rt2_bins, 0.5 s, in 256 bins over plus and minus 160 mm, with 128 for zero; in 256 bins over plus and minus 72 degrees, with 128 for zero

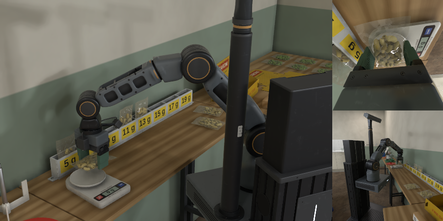R 223 496 79, -1 0 -100, -84 -54 1, 70. Base. Camera -973 732 758, 85 -34 -39, -37 -93 0

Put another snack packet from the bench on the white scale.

0 128 129 107 128 128 128 65 128 128 128
